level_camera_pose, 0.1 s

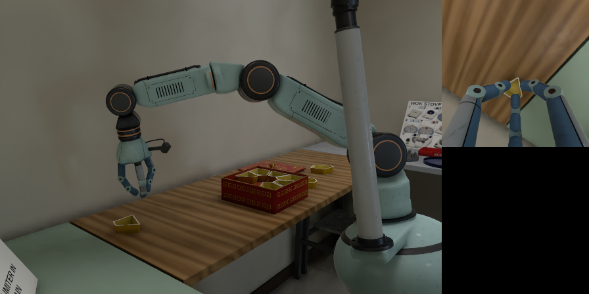R -218 318 976, 12 99 11, -59 16 -79, 20, tips 0 -18 147, 15 9 146, -15 9 146. Base. Camera 447, 0 20 98, 100 0 0
R446580494512599511441516421020t500500500i500500500m500500500 B500500500

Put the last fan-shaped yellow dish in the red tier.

R439582495506599515470516406020
